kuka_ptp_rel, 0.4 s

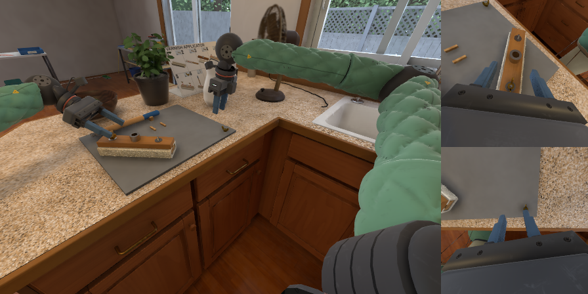R joints 112 71 -99 114 -82 88 20, 695 -418 119, 16 8 -98, 39 -92 -1, 36. L joints 87 29 -79 85 -43 79 -72, 776 -60 108, -49 -66 -58, -80 60 -1, 70. Torso joints 540. Base. Camera 135 -52 407, 68 -46 -57, -55 -83 0

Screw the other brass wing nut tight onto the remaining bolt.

R: PTP_REL {A1 -2.35, A2 -0.79, A3 -1.78, A4 -2.86, A5 0.56, A6 4.77, A7 3.45}
L: PTP_REL {A1 0.00, A2 0.17, A3 0.04, A4 0.23, A5 0.00, A6 -0.05, A7 0.03}
